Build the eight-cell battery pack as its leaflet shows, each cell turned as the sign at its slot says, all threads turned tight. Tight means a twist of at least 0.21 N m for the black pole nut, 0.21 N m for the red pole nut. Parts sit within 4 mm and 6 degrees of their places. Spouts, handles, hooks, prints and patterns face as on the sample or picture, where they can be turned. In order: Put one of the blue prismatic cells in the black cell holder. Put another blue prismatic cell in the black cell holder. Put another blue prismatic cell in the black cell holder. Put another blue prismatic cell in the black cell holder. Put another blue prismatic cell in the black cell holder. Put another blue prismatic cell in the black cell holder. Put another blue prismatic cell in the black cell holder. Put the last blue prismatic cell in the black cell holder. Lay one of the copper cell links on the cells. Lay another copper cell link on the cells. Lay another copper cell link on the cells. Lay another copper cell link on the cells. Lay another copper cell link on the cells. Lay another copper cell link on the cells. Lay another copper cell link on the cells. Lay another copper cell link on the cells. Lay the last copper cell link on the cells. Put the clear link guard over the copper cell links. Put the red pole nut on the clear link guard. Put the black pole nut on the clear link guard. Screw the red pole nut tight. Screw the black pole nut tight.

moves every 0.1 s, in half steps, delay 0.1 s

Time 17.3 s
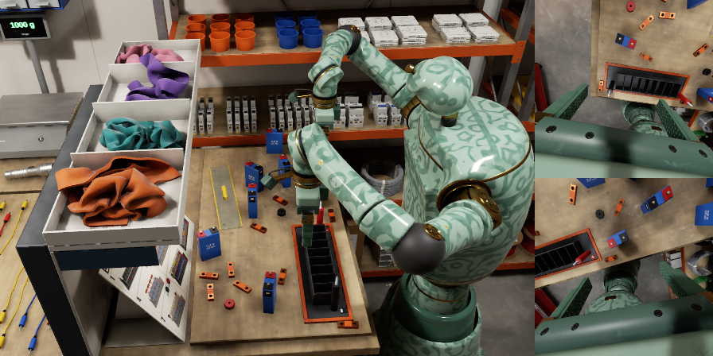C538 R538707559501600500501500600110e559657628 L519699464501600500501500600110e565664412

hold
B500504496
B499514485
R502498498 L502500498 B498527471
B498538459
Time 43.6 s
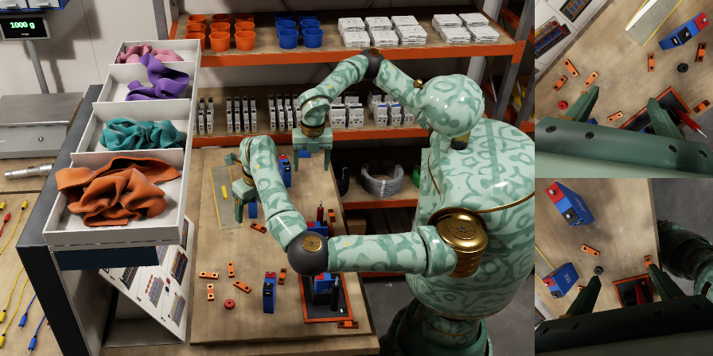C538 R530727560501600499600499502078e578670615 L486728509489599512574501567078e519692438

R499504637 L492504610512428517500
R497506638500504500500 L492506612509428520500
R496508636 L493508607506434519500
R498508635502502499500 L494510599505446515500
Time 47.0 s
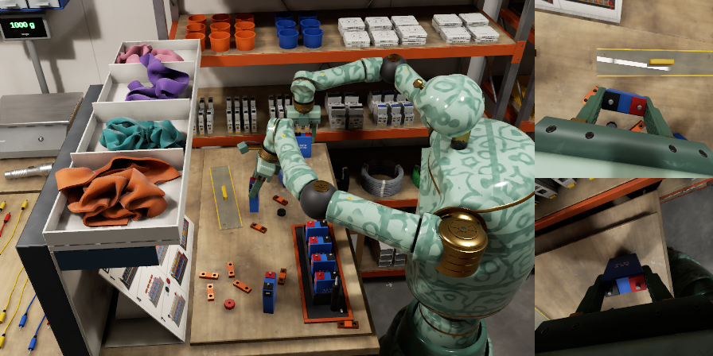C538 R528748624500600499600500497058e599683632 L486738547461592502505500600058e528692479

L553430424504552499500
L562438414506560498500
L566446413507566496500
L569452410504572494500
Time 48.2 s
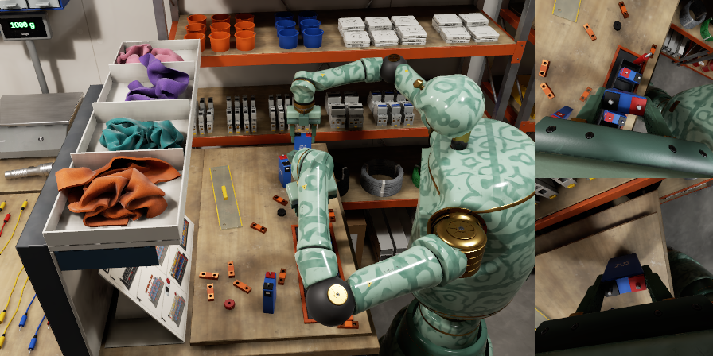C538 R527748624500600499600500497058e599683632 L526715493506591540598486517058e527694408

L520526472499518496500e515530474
R500500500 L507518489499508498500
L503506497
hold
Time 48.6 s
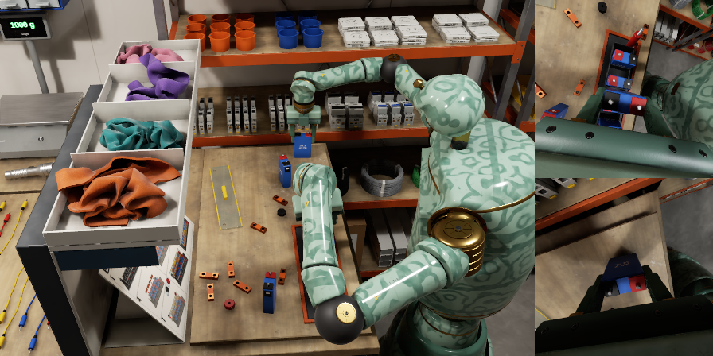C538 R527748624501600499600499497058e599683632 L530719488513591539599484506058e531699401

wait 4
L500498500
hold
hold
L500516500
L501534502
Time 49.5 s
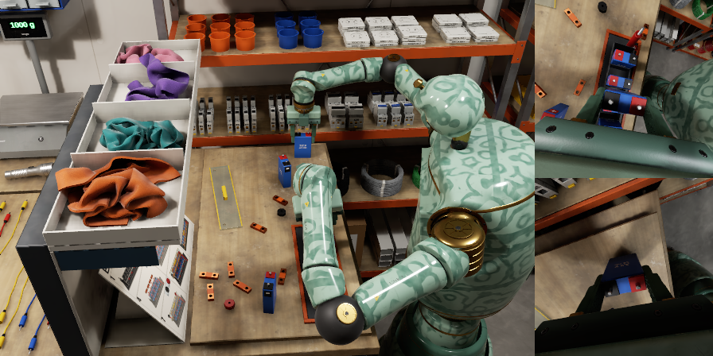C538 R527748624500600499600500497058e599683632 L530720488513591539599484506058e531699401

L502548499
L502550499
L502546499
L499538498
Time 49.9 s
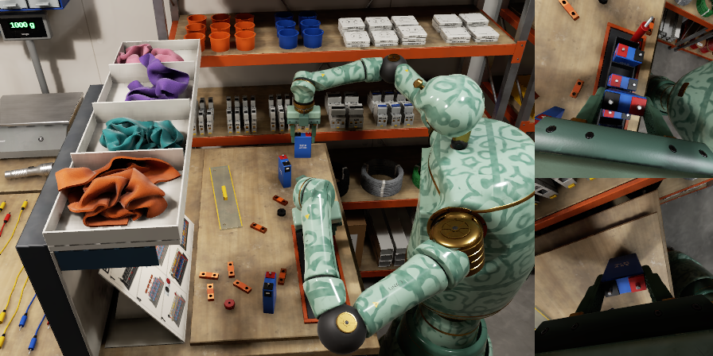C538 R527748624500600499600500497058e599683632 L530730488513591539599484506058e533705400

L496534499
L493534498501500502500
L502532499499500511500
L510532499499500521500
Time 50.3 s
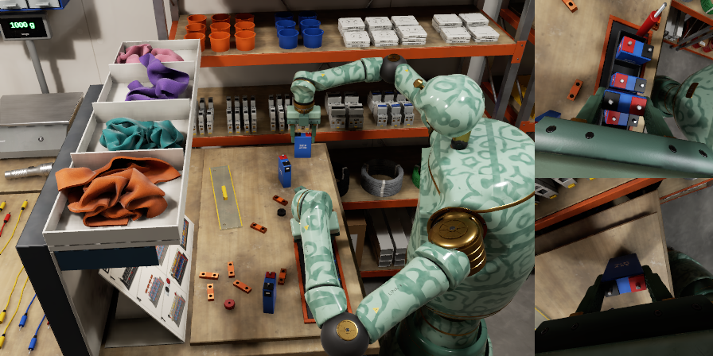C538 R527748624500600499600500497058e599683632 L529738488513591540599484505058e534710399

L511532501499500523500
L508534499499500517500
L506524498499500511500
L504514499
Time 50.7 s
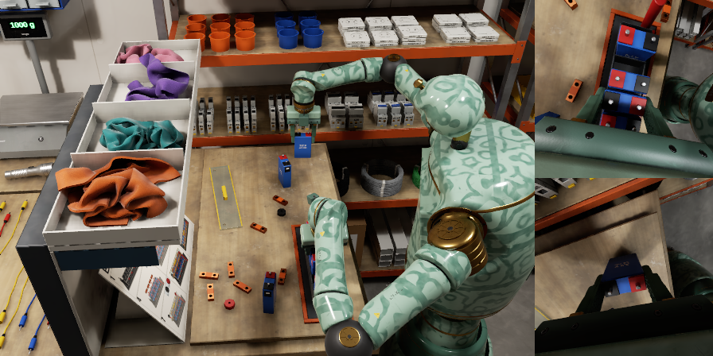C538 R527748624500600499600500497058e599683632 L532745488499592539600498505058e537714398

L502506499
hold
hold
R502480499 L502500499500500500514
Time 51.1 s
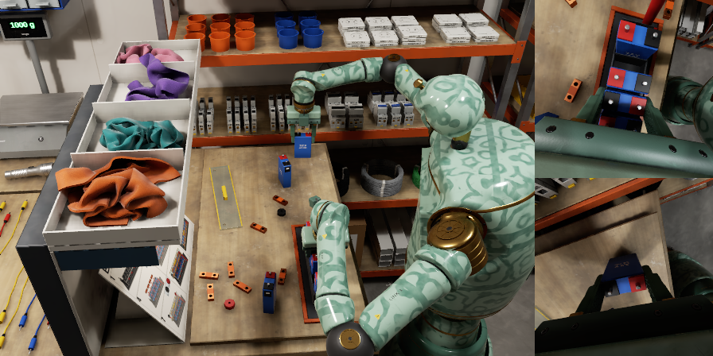C538 R527748624500600499600500497058e599683632 L532746488498592539600499505058e537715397

R501460497
R501446479501500502500 L502498499
R502442455 L502492499
R504434427501498502500 L502478499
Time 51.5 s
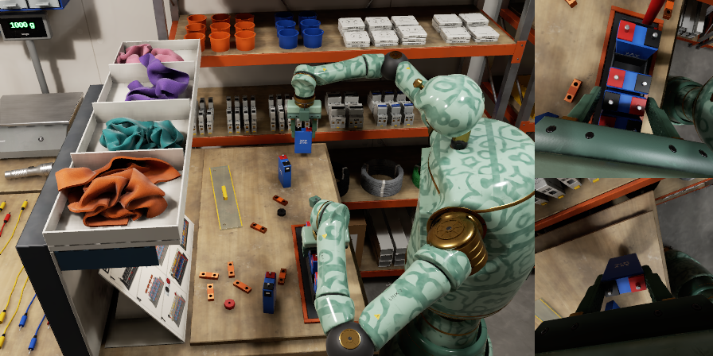C538 R528740621500600499600500497058e600681631 L532746488498592539600499505072e537715397

R503430406499498504500 L499460498500498500500
R505430393499498504500 L491440492496488499500
R506434389499498504500 L480432483491476499500
R505438387499496504500 L461442471487458498500
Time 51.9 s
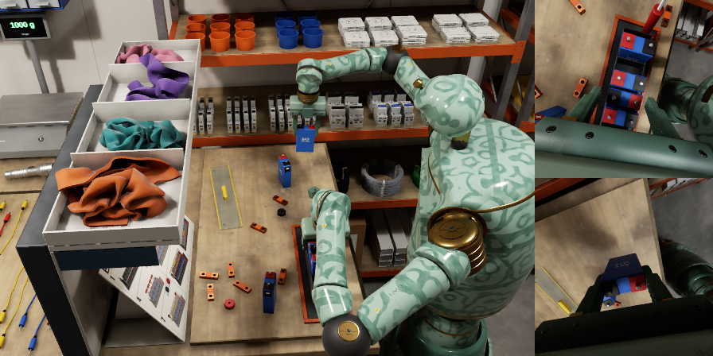C538 R529726602497600500600503498058e598675629 L531737487496593537599499511072e535710398

R504440385499496504500 L445460459484442495506
R504442383497496505500 L438476453483434493500e497454499
R504444383497498505500 L440486452482430491500e497462503
R506450382499498504500 L445494453482430489500
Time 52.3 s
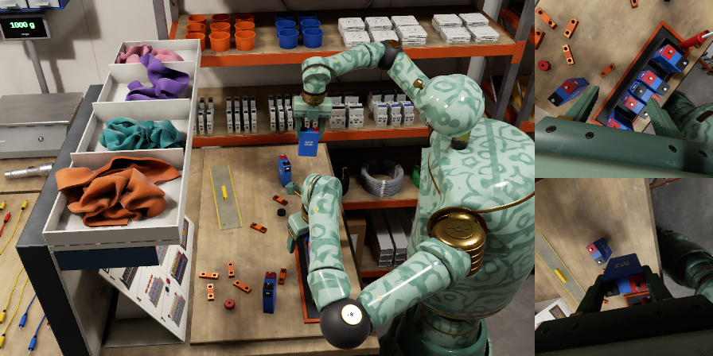C538 R530715579494600500600506501058e592668624 L519729479488597523586499550078e534698398

R506454378500496506500 L447498454483430487500
R506458376498496507500 L447504454487428485500
R506464376498496507500 L447508454489430485500
R505472374 L448512456491436484500
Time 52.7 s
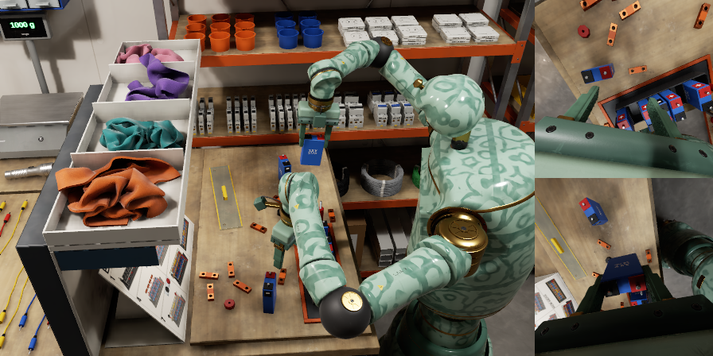C538 R531706554490600500599510503058e582661613 L508730469491599506550500587078e533691398

R505484372499498504500 L451514459493444485500
R505504374497496505500 L462518468496460489500
R506526382497496505500 L477518480498476494500
R506552410 L489512491499490498500
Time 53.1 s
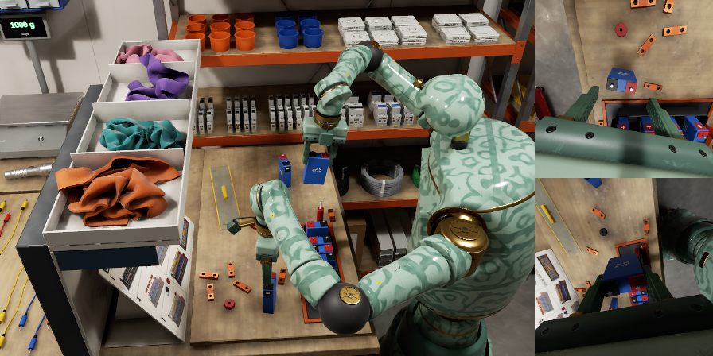C538 R532705528487599499599513505058e570657597 L499733461501600499517500599078e533689399

R505570437499498503500 L497504497500496500500
R504566467
R502546487
R501522497 L503498501
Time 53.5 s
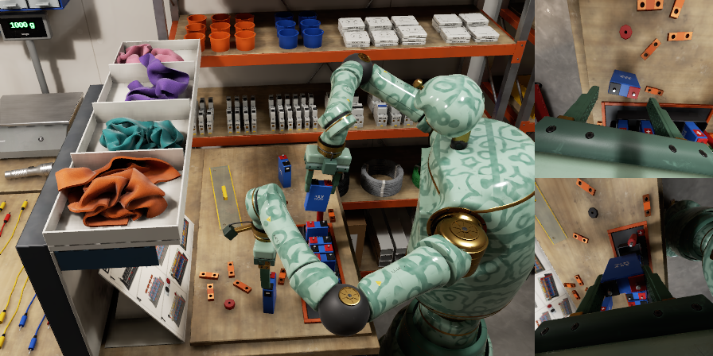C538 R533718517486599499599514506058e562662587 L497734460501600499513500599078e533689399

R502508499
hold
hold
R500514500 L504518501
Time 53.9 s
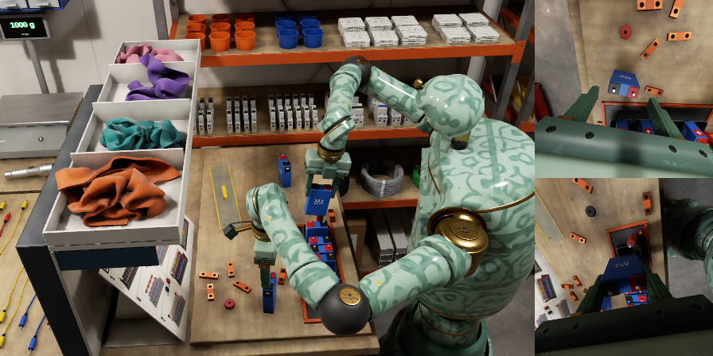C538 R533720517486599499599514506058e561664587 L498734461501600499514500599078e533689399

R501534502 L504540501
R503548501 L504556499
R502548499 L502558499
R502544499 L502546499
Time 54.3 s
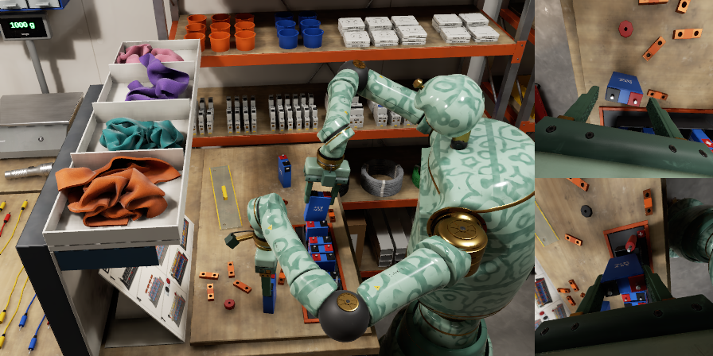C538 R533727517486599499599514506058e560668588 L498743461501600499514501599078e533693398

R502538499 L502530499
R508534499 L502514499
R511532501502500499500 L501506502500500500469
R502532499501500491500
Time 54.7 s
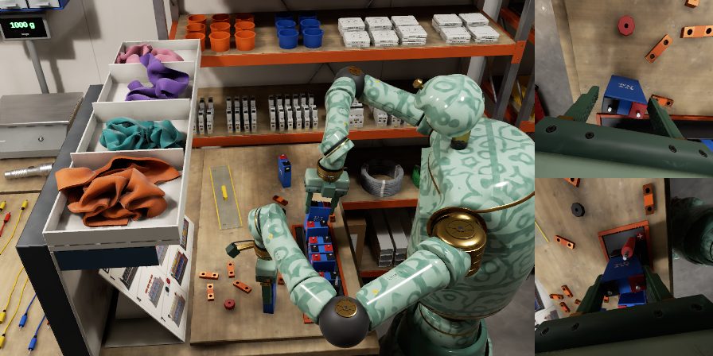C538 R534736517486599499599514506058e558673588 L498749460501600499514501599078e533697398

R491532499502500480500
R489534499501500477500 L502500499
R492534501501500483500
R496524501501500491500
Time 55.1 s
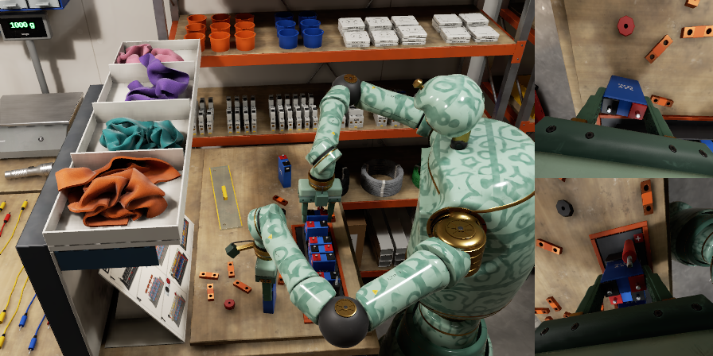C538 R532743517498600500600502506058e556677586 L498749461501600499514501599058e533697398

R498514501
hold
R500500500
R502500499500500500500
hold
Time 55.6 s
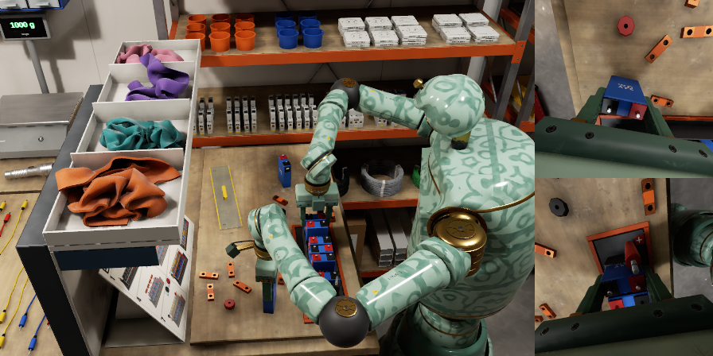C538 R531746517501600500600499506058e555680584 L498749461501600499514501599058e533697398

R502500499500500500514 L502496499
L502476499
L504448501501506502500
L515416508503524501500e500468500
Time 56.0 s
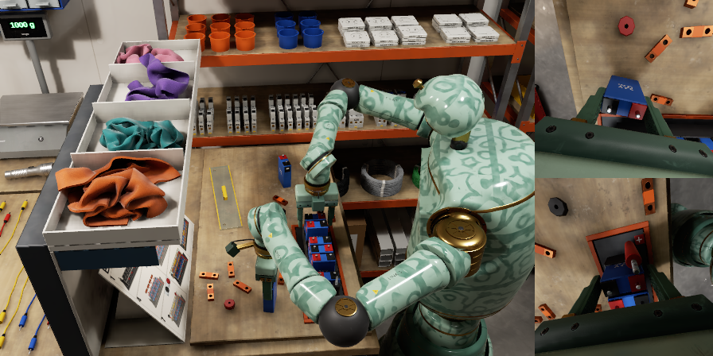C538 R531746517501600500600499506072e555680584 L498746460501600499514501599058e533697398

R503492501 L532396513506546498500
R500472500 L547402516507564496500
R499448503498502501500 L557420519507576496500
R494422515500510500500 L563440519507580496500
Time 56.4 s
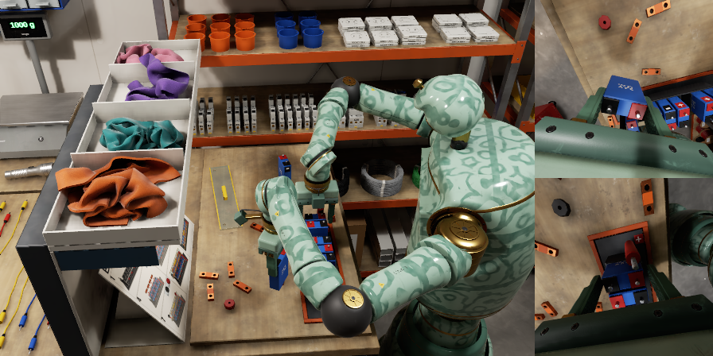C538 R531743517501600500600499506072e555679584 L505728463503600503547496588058e534689398

R490406535500522500500 L564452521506580494500
R483414569500538500500 L568462520506580492500
R474436599500554500506 L570470521506580492500
R468464620500566500500 L570482521504574492500
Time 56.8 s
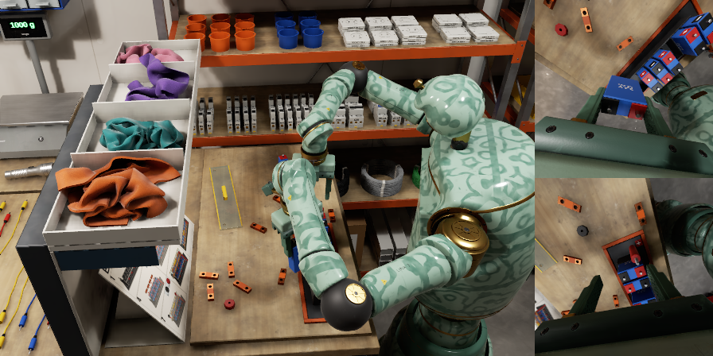C538 R528726527501600500599499486072e560669590 L518719467510599504587490548058e533685399

R465484625500572500500 L565496519501564491500e491488518
R464500628500578500500 L551510515502548493500e494494513
R466510627502578499500 L532518508501530496500e495508504
R468520626502576499500 L516516503
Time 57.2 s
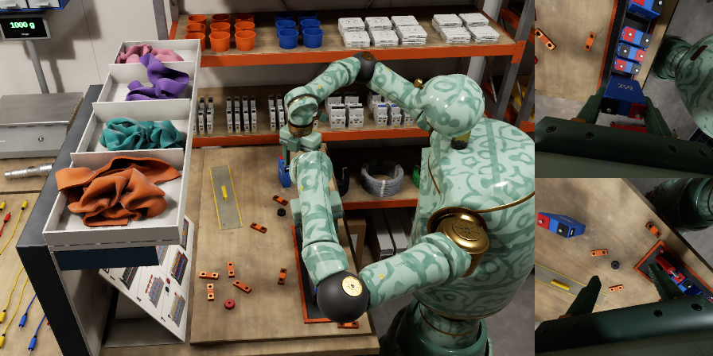C538 R520723552501600498578498438078e569669605 L530719471515599501598484509058e532684401

R467526624503572501500 L504506501499504498500
R469532617503562501500
R473534604503550501500
R480532574502532499500
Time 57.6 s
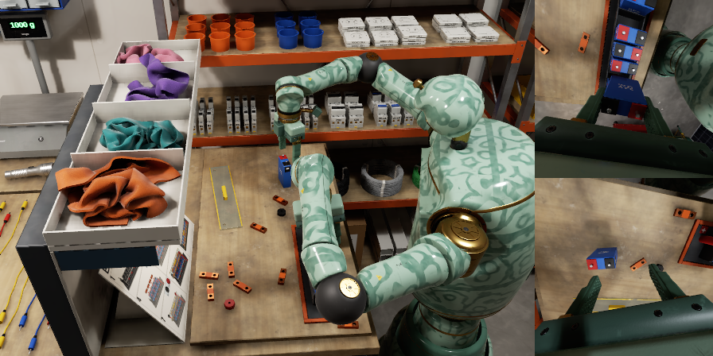C538 R513728577501600498540498408078e575674614 L531721471517599500598483506058e531685402

R489526544500518500500
R495514518501508502500
hold
R500500500
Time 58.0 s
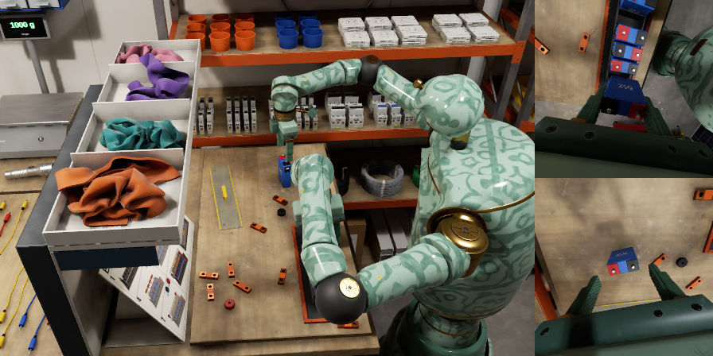C538 R511733586500600498528498404078e577677617 L531721471517599500598483506058e531685402

hold
R502504499 L502500499
R502518499 L502514499
R502538499 L502532499
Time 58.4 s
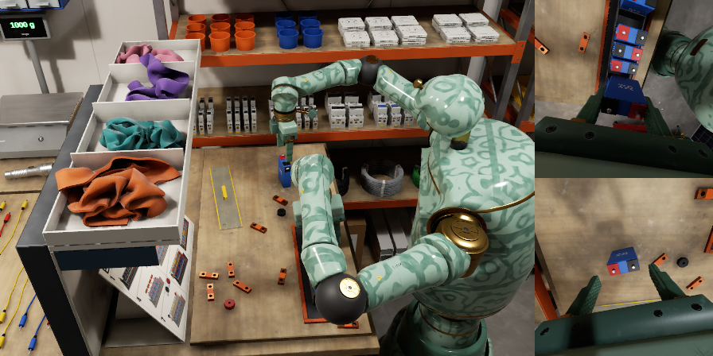C538 R511734586500600499528499404078e577677617 L531721471516599500598484506058e531685402

R500552500 L502546499
R500558500 L503550501
R500546500 L502546499
R502530499 L500538500
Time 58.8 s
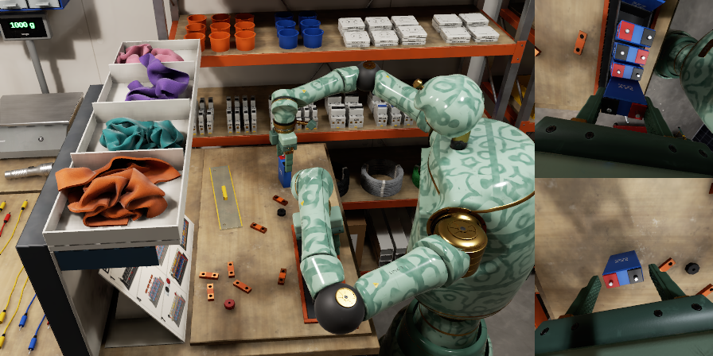C538 R511745586500600499528499404078e576683617 L531731471517599500598483506058e531692401

R502516499 L496534499
R502506499500500500469 L494532500501500502500
L502532499501500510500
R502500499 L510532499501500521500
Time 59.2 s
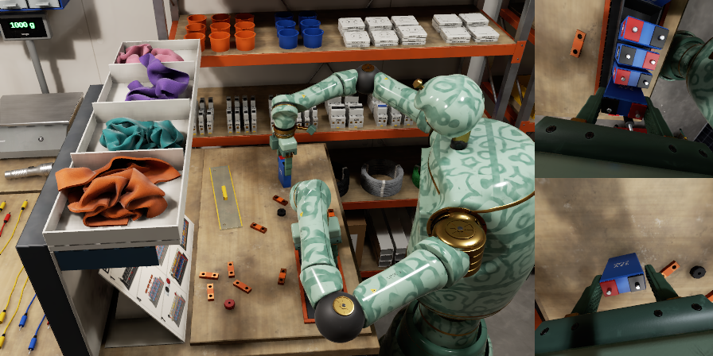C538 R511748586500600499528499404057e576685618 L531739471516599500599484506058e531697401

L510532499499500523500
R500500500 L508534499497500518500
L506524500499500511500
L504514501
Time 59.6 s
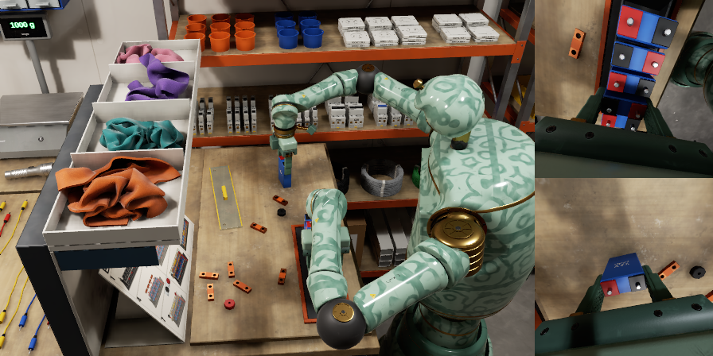C538 R511748586501600498528498404058e576685618 L533746471502600499600498506058e532701400

L502506499
hold
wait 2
R500480500 L502500499500500500514
R501460497500502500500
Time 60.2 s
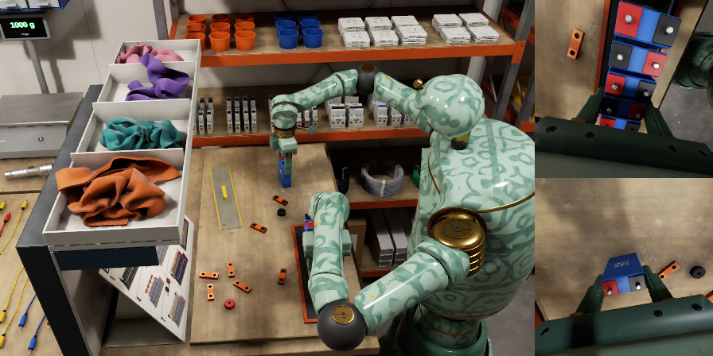C538 R511748586500600498528498404058e576685618 L533747471501600500600499506058e532703400

R508444479500510500500 L502498499
R514438453500522500500 L502494499
R520432426497536499500 L502478499
R526430405496550499500 L500458500e496476506
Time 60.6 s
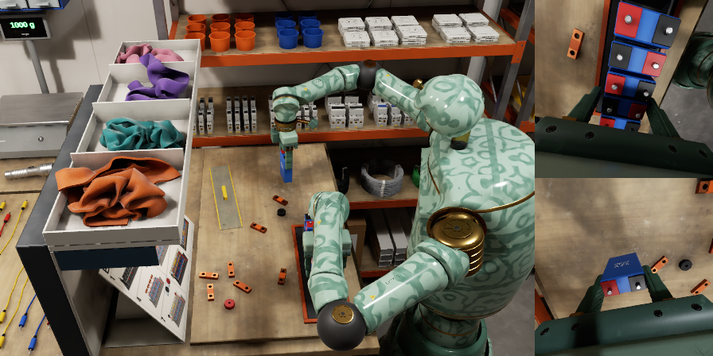C538 R512738581500600499521498402058e576680617 L533747471501600500600499506072e532702400

R530430393494560500500 L491440499e496464506
R531434389494568500500 L475434500e494460508
R530438385494574502500 L441448500498498501500
R530442385492576502500 L410470500498498501462
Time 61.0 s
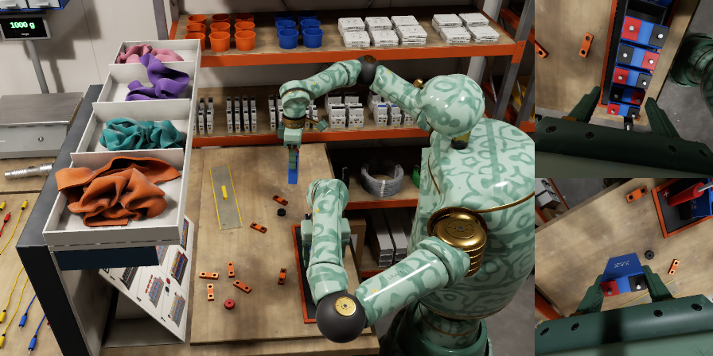C538 R518725561500600495480495402058e572675611 L530736471501600500600499506072e532696400

R530448385492578502500 L390494498500496500500
R530452385493580504500 L381510497
R530456381496580506500 L381524497501496502500
R532464378496578506500 L381530497501496502500e481540540
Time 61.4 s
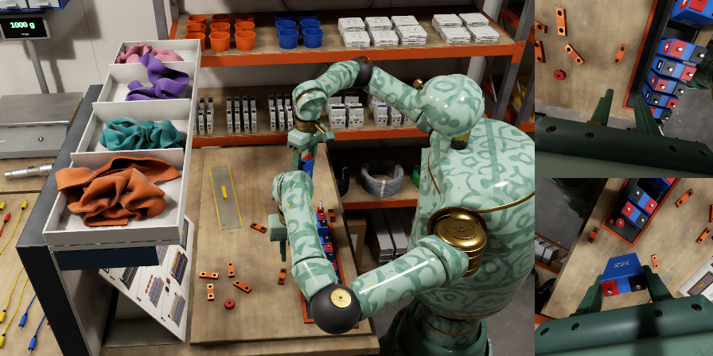C538 R524714537494600493431491428058e566671602 L509734471502600499600499508034e529695404

R532478378496574506500 L384536498501496502500
R531494383497568505500 L384542498499496503500
R528520400497554505500 L384546498499496504500
R524544425497540503500 L388548499499496504500
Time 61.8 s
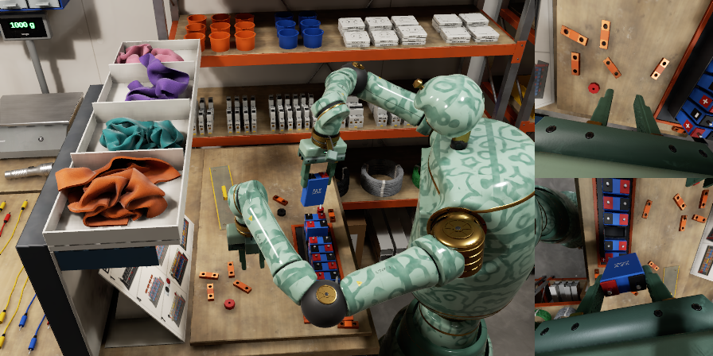C538 R531709512488599496405487473058e558668583 L485741470502600499599498511034e525703414

R514550458499524503500 L399548499499496504500
R507542483500514500500 L413548499
R503524497 L441540498
L466532499
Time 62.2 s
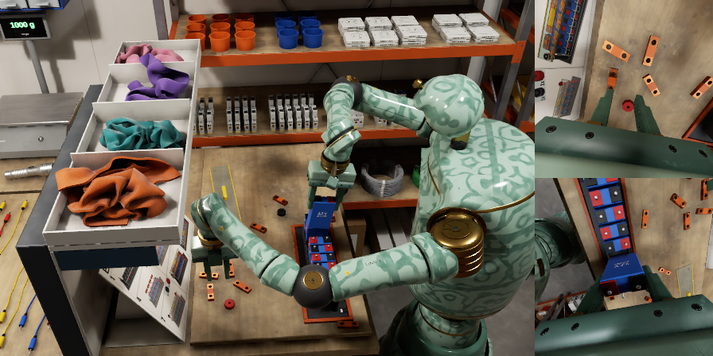C538 R534718502486599499401486493058e553674573 L464750470502600499599498513034e521708430

R502498499 L485516499
L495506497
hold
L500500500500498500500
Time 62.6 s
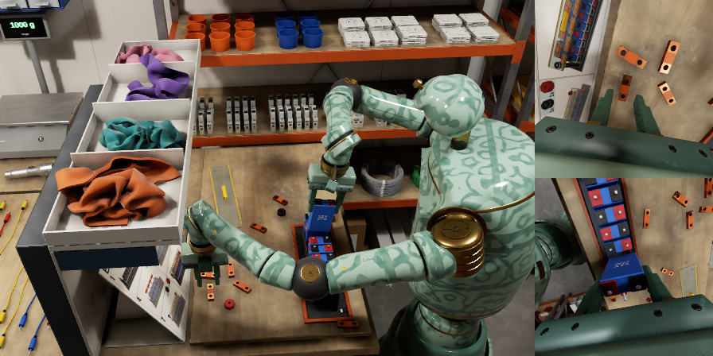C538 R534720502486599499401486494058e553675573 L459754470501600499599500513034e521709434

hold
hold
R501516502499500503500 L504520501
R501534502 L506542500
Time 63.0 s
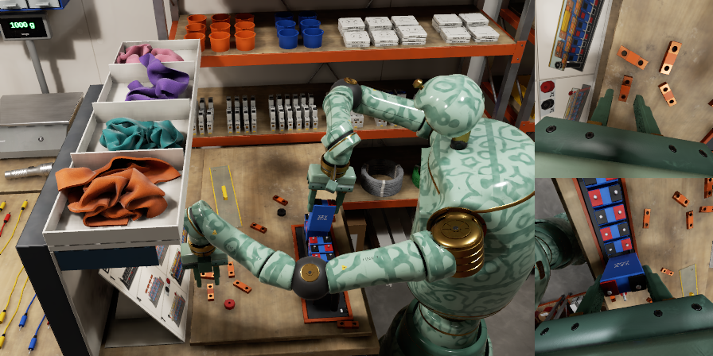C538 R534720502486599499401486494058e553675573 L459755470501600499599499514034e521709435

R501546502 L504548501
R501546502 L502536499
R504544499 L502520499
R504538499 L503508501500500500476
